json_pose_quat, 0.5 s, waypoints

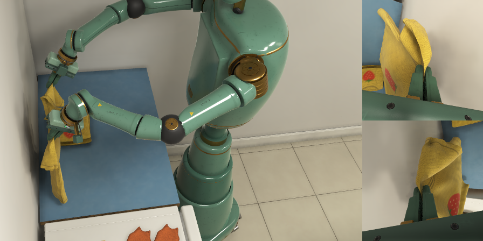R 674 -60 413, 52 15 -84, -85 9 -51, 3. L 677 197 413, 53 -13 -84, 85 9 52, 3. Base. Camera 578 1247 1620, -22 -65 -73, -97 21 10
{"right": {"position": [0.674, -0.060, 0.413], "rotation": [0.251, -0.663, 0.693, -0.132], "gripper": 0.003}, "left": {"position": [0.677, 0.197, 0.413], "rotation": [0.248, 0.660, 0.695, 0.141], "gripper": 0.003}, "base": [0.000, 0.000, 0.000]}

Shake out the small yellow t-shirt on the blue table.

{"right": {"position": [0.645, -0.060, 0.384], "gripper": 0.005}, "left": {"position": [0.646, 0.196, 0.383], "rotation": [0.249, 0.660, 0.695, 0.141], "gripper": 0.000}}
